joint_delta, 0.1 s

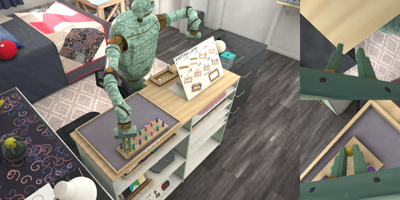R joints 98 54 -86 28 102 -73 -143, 617 -693 55, 33 -29 -90, -65 -76 0, 13. L joints 100 82 -78 136 138 -120 -144, 358 331 101, -1 0 -100, -86 -50 0, 28. Torso joints 237. Base. Camera 1181 -1167 1050, -48 56 -67, 77 64 -2

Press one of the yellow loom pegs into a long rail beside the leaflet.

R512501503500500484503487 L500501500500500500499500 B500500500
